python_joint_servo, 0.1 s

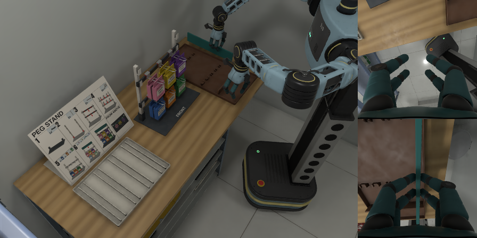R joints 85 54 -124 75 -83 54 -36, 489 -394 891, -1 -2 -100, -56 -83 2, 2, tips 19 -8 130, 19 11 131, -19 10 130, -19 -8 130. L joints 106 46 -112 117 -86 74 -67, 422 143 1079, 3 -2 -100, -71 -71 -1, 33, tips 19 25 131, 19 -25 131, -19 -25 131, -19 25 132. Torso joints 834. Base. Camera 579 1081 2015, 6 -63 -77, -100 -9 0
right.servo_j([1.489, 0.944, -2.158, 1.311, -1.451, 0.944, -0.633])
right.gripper.move(0.002)
right.move_thumb(0.019, -0.008, 0.130)
right.move_index(0.019, 0.011, 0.131)
right.move_middle(-0.019, 0.010, 0.130)
right.move_ring(-0.019, -0.008, 0.130)
left.servo_j([1.852, 0.798, -1.951, 2.036, -1.496, 1.292, -1.163])
left.gripper.move(0.033)
left.move_thumb(0.019, 0.025, 0.131)
left.move_index(0.019, -0.025, 0.131)
left.move_middle(-0.019, -0.025, 0.131)
left.move_ring(-0.019, 0.025, 0.132)
torso.move(0.834)
base.move(0.000, 0.000, 0.000)

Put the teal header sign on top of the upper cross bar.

right.servo_j([1.661, 0.951, -2.154, 1.403, -1.466, 1.182, -0.238])
right.gripper.move(0.000)
right.move_thumb(0.019, 0.004, 0.125)
right.move_index(0.019, -0.008, 0.122)
right.move_middle(-0.019, -0.009, 0.121)
right.move_ring(-0.019, 0.008, 0.121)
left.gripper.move(0.034)
